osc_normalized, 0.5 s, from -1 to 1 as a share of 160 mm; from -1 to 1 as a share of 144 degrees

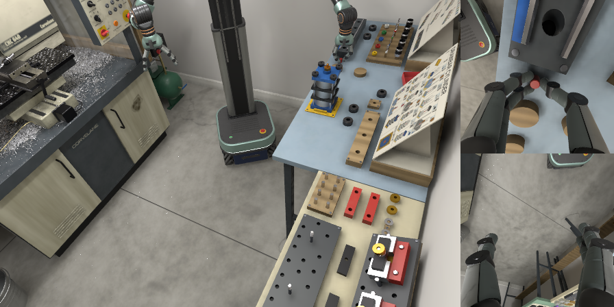R 438 -361 1097, 12 2 -99, 0 100 2, 126, tips 0 -75 146, 12 74 147, -12 74 147. L 327 561 860, 0 0 -100, 36 93 0, 7, tips 0 12 146, 12 -14 147, -12 -12 147. Base. Camera 1772 -61 1866, -67 -4 -74, 11 98 -15

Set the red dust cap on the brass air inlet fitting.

[0.000, 0.000, 0.000, 0.000, 0.000, 0.000, -1.00, 0.000, 0.000, 0.000, 0.000, 0.000, 0.000, 0.000, 0.000, 0.000, 0.010, -0.004, 0.092, 0.000, 0.000, 0.000, 1.00, 0.000, -0.048, -0.021, 0.000, 0.038, -0.015, 0.000, 0.014, -0.016, 0.000, 0.000, 0.000]
